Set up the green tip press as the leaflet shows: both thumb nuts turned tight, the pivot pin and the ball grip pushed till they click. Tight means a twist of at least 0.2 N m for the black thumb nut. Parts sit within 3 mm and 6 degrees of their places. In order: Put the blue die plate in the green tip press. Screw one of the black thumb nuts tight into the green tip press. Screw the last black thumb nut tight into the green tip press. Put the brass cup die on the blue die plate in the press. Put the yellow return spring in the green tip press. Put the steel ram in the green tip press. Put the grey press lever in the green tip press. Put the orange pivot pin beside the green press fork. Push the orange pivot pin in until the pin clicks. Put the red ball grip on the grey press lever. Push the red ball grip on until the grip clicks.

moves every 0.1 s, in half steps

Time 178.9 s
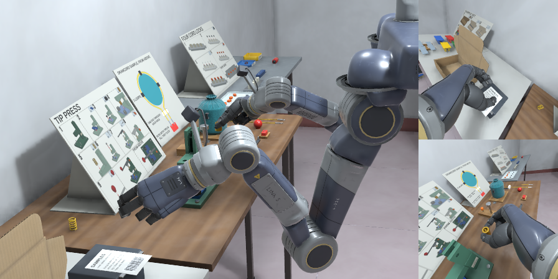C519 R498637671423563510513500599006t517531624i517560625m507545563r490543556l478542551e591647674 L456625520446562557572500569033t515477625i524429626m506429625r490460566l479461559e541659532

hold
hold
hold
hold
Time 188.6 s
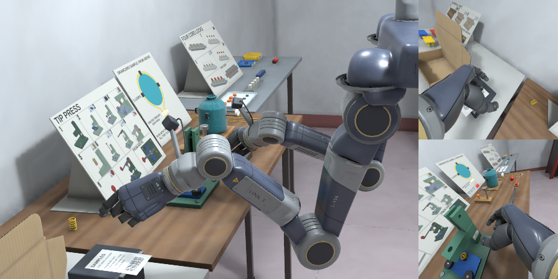C519 R497651654424562517520499598018t515524624i515570625m507544574r490540566l479539559e594663633 L444635538450563560576500565038t515488625i515415626m506457575r490460566l479461559e544660536

R550464583499472502500 L449542574500506500500t500488499i500509500m500500498r500500499l500500499
R550462583499474502500 L447542573500508500500t500499500i500504500m500500499r500500501l500500501
R548462584499478502500 L447542573499508502500t501493499i501512499m500500499r500500499l500500499
R549464582502482501500 L449542574499506502500t500505500i499500500m500500501r500500501l500500501
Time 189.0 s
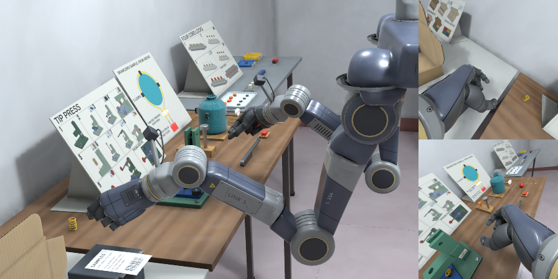C519 R507643672421562500500501600018t515524624i515570625m507544574r490540566l479539559e605665631 L433645554454563562580500560028t515483624i516422625m506457573r490460566l479461559e542659539

R549464579502488501500 L446542575500506500500i499498500
R549464579500492500500 L447542573500506500500
R547464578 L447542573500506500500t500502500
R547464578 L447542573500508500500
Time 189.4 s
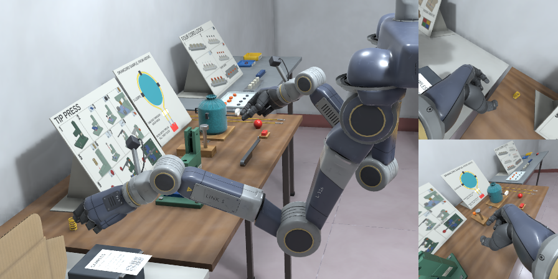C519 R518635690421562495494501600018t515524624i515570625m507544574r490540566l479539559e601664634 L421655571457564564583500556033t515486624i515421625m506457574r490460566l478461560e536655543

R549464579 L447540573499508502500
R546464577e474488554 L450538570499506502500
R540468567e479486553 L456534562500504500500
R535476552 L465528549500504500500
